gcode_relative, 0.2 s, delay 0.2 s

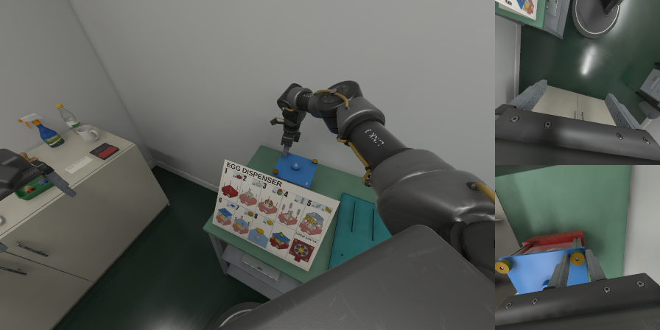R 654 -447 166, 0 0 -100, 72 -70 0, 31. L 430 280 439, 0 0 -100, -71 71 0, 110. Base. Camera 124 -30 755, 63 -26 -73, -38 -93 0

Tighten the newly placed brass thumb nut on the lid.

T1 G91 G1 X-0.3 Y-0.1 Z0.6 A-0.2 B-0.1 C7.4 S17.4
